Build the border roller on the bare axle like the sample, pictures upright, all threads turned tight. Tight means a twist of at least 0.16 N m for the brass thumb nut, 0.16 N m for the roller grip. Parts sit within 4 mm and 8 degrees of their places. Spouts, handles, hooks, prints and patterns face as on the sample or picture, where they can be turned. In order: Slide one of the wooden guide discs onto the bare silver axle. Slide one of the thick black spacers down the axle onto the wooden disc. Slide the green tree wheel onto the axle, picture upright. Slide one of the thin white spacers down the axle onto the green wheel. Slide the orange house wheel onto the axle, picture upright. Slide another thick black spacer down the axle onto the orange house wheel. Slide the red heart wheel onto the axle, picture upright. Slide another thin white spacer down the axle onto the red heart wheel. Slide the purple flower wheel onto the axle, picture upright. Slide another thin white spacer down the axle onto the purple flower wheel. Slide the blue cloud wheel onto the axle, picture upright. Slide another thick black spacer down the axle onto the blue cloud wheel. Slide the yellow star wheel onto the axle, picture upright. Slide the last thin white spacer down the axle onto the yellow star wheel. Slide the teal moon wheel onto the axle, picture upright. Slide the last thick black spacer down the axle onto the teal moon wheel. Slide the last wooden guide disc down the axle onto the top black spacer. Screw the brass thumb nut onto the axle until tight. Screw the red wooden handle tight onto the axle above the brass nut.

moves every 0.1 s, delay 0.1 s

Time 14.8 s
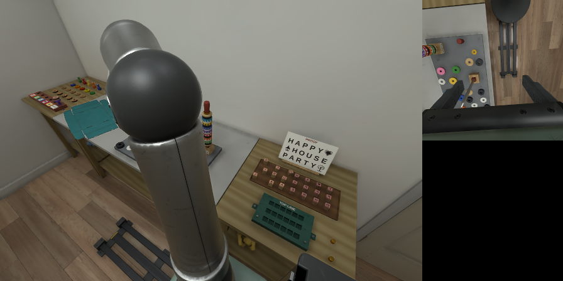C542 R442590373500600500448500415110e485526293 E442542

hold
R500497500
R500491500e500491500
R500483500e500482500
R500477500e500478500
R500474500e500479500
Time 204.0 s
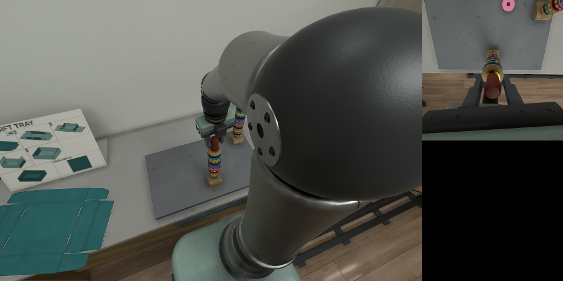C553 R503627342500600500586500550039e518520267 E481552

R500500500500449500500
R500500500500447500500
R500500501500447500500
R500500501500446500500
R500500500500446500500
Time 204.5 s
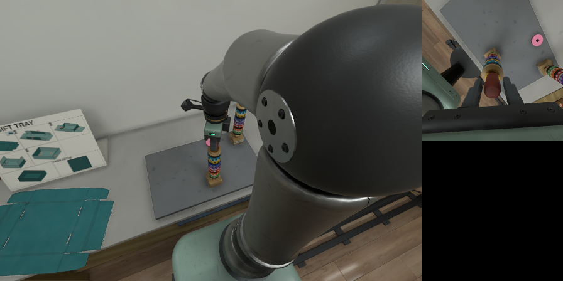C553 R503627342500600500497500600039e520519268 E481552

R500500500500446499500
R500500500500446499500
R500500500500447500500
R500500500500447500500
R500500500500446500500
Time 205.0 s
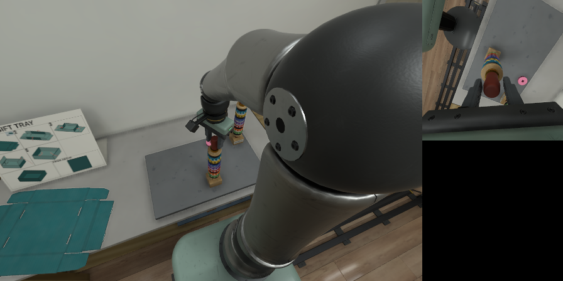C553 R503627342500600500417500556039e521519268 E481552

R500500500499446500500
R500500500500446500500
R500500501500446500500
R500499500500446500500
R500499500500446500500
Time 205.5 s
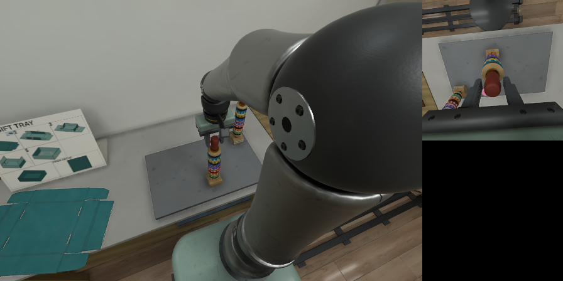C553 R503627342500600500410500457039e522519268 E481552

R500500500500446500500
R500500500500446500500
R500500500500447500500
R500500500500447500500
R500500500500446500500
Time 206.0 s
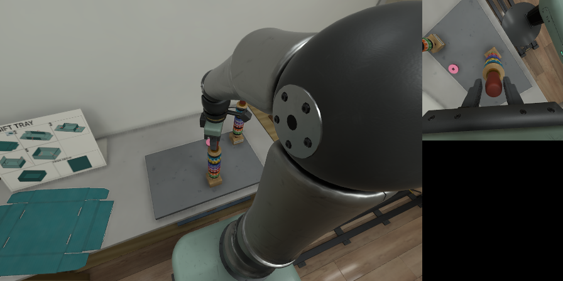C553 R503627342499600500491500400039e523519268 E481552

R500500500501446500500
R500500500501446500500
R500500500500446500500
R500500500500446500500
R500499500500449500500
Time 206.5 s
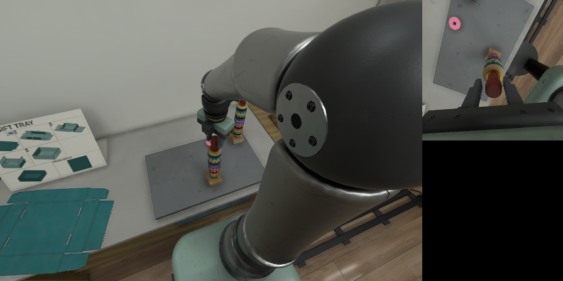C553 R503627342499600500582500442039e523519269 E481552

R500499500500461500500e497500499
R500500500500475500500
R501500499500487500500
hold
hold
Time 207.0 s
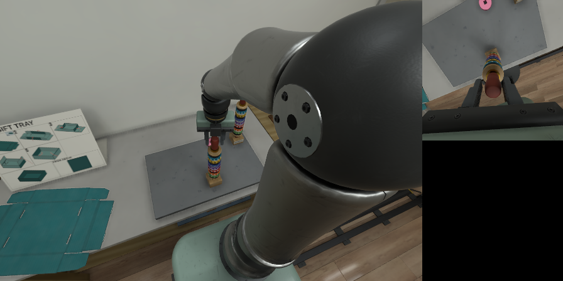C553 R503626342500600500600500502039e523519268 E481552

R499500500500501500477
hold
hold
hold
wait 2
R500500500500518500500
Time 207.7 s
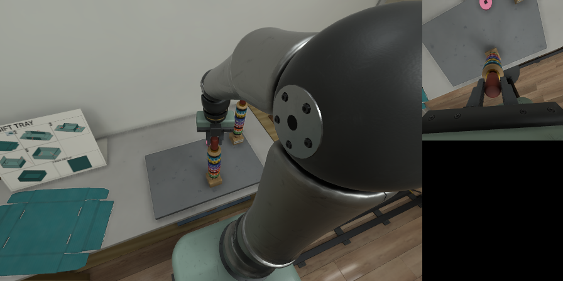C553 R503626342500600500600500502028e523519268 E481552

R500500500500537500500
R500500500500547500500
R500500500500552500500
R500500501500554500500
R500500501500554500500
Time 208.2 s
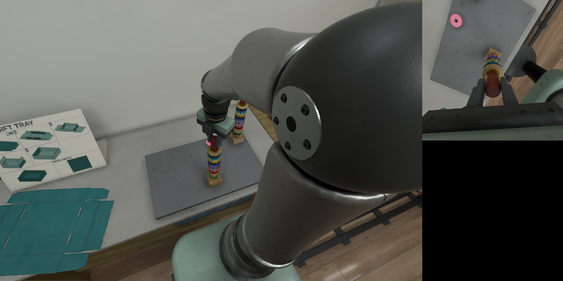C553 R503626342500600500572500431028e522519268 E481552

R500501500500554500500
R500501500500554500500
R500501500500554500500
R500501500500554500500
R500501500500553500500
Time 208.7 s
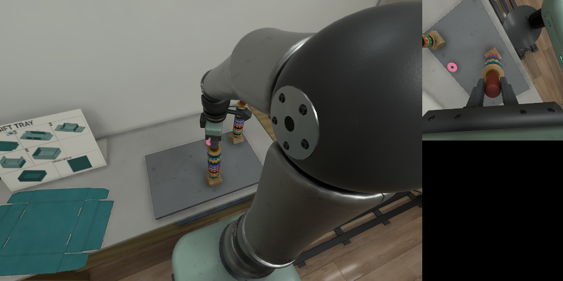C553 R503626342500600500477500403028e522519268 E481552

R500500500500554500500
R500500501500554500500
R500501501500554500500
R500501500501554500500
R500501500501554500500e495500498
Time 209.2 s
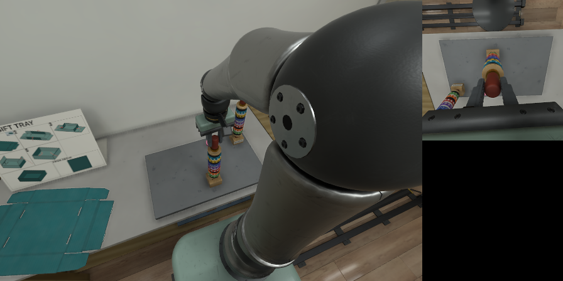C553 R503626342500600500402501480028e522519268 E481552

R500501500500554500500
R500501500500554500500
R500501500500554500500
R500501500500554501500
R499501500500554500500
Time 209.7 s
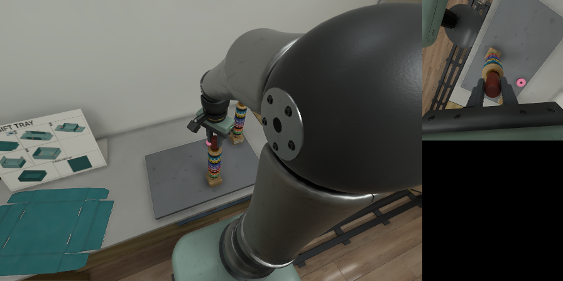C553 R503627342501600500426501568028e521519268 E481552

R499501500501554500500
R500501500501554500500
R500500500501554501500
R500500501501554501500
R500500501500554500500
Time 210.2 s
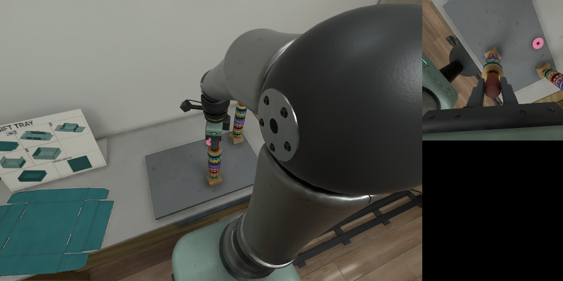C553 R503627342500600499521501598028e520519268 E481552

R500500501500554500500e495500499
R500501500500551500500
R500500499500539500500
R500500500500525500511
R500500500500513500500
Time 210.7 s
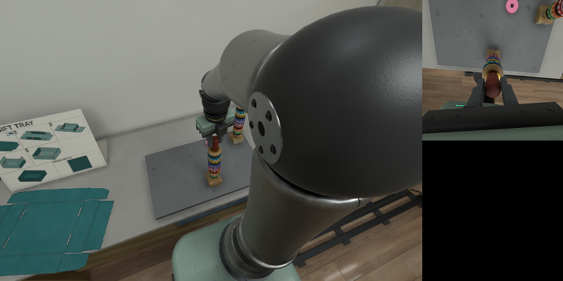C553 R503627342499600500589501546032e518520267 E481552

hold
hold
R500500500500481500500
R500500500500462500500
R500500500500453500500
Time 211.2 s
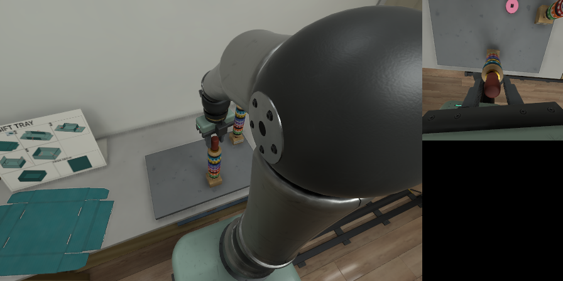C553 R503627342500600500582501557039e519520268 E481552

R500500500500449500500
R500500500500447500500
R500500500500446500500
R500500500500446500500
R500500500500446500500
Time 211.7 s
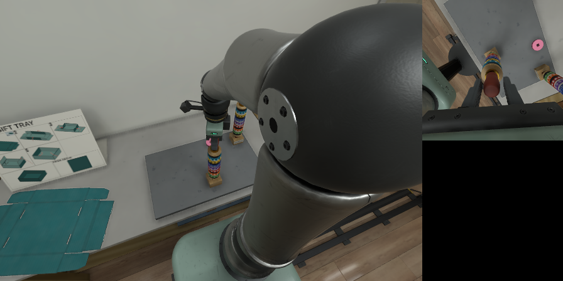C553 R503627342500600500496500600039e520519268 E481552

R500500500500446500500
R500501500500446500500
R500501500500447500500
R500500500500447500500
R500500500500446500500
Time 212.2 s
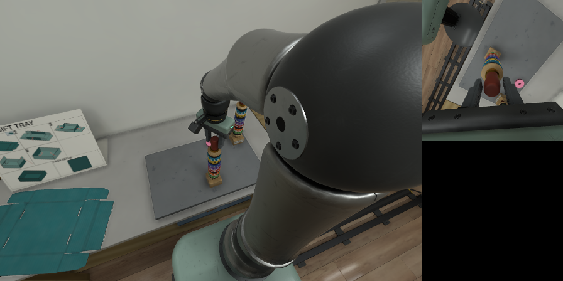C553 R503627342500600500412500548039e521519268 E481552

R500500500500446500500
R500500500500446500500
R500500500500446500500
R500500500500446500500
R500500500500447500500
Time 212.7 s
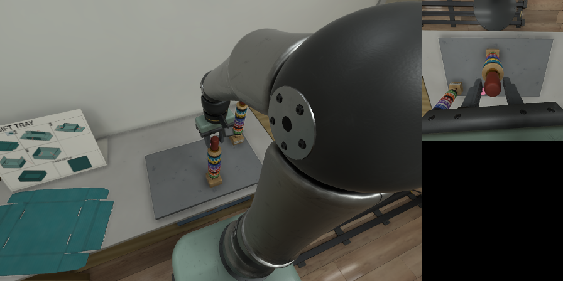C553 R503627342500600500421500439039e522519268 E481552

R500500500500446500500
R500500500500446500500
R500500500500446500500
R500500500500446500500
R500500501501447500500
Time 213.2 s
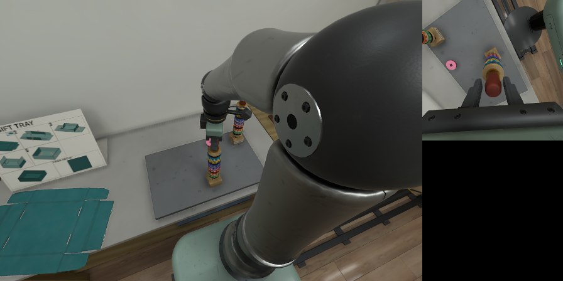C553 R503627342500600500502500400039e523519269 E481552

R500500500501447500500
R500500500500446500500
R500500500500446500500
R500500500500446500500
R500499499500449500500
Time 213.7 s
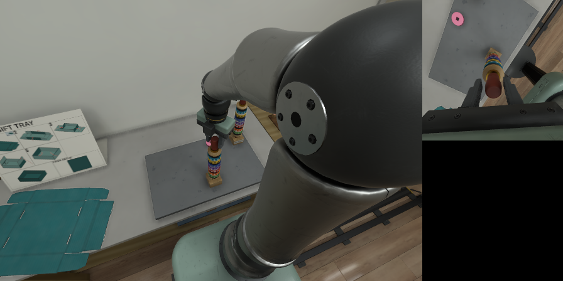C553 R503627342499600500592500460039e523519269 E481552

R500500500500461500500
R500500500500474500500
R500500500500487500500
hold
hold
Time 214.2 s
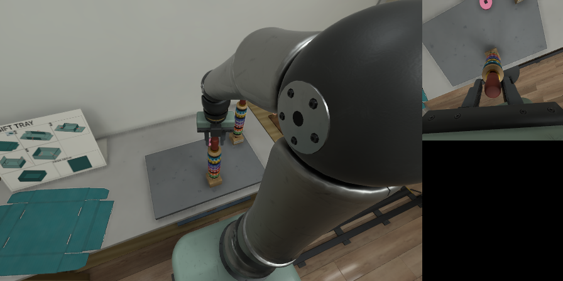C553 R503627342500600499600500503039e524519269 E481552

R500500500500501500477
hold
hold
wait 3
R500500500500518500500
R500500500500537500500
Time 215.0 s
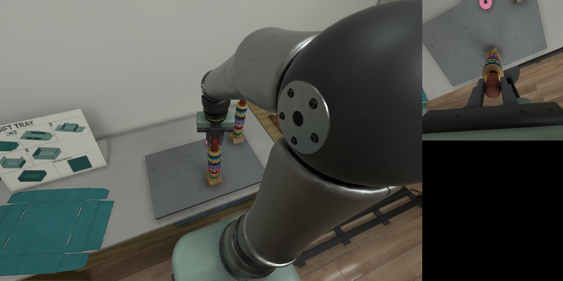C553 R503627342500600500600500498028e524519269 E481552

R500500500500547500500
R500500500500552500500
R500500500500553500500
R499500500500554500500
R499500500500554500500
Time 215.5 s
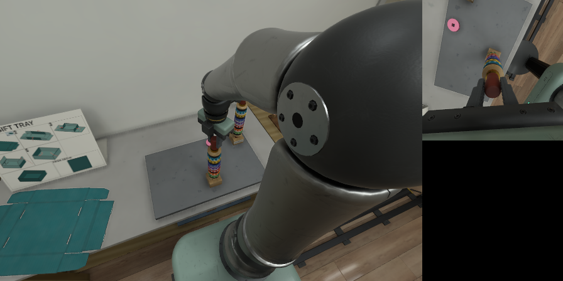C553 R503627342499600500565500424028e523519269 E481552

R500500501500553500500
R500500501500554500500
R500500500500555500500
R500500500500554500500
R500500500500554500500
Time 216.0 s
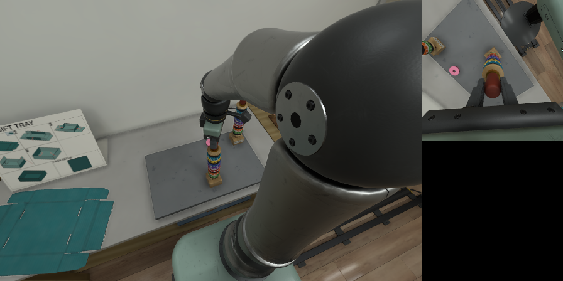C553 R503627342500600500457500410028e523519269 E481552

R500500500500554500500
R500500500500554500500
R500500501500554500500
R500500501500553500500
R500500500501554500500
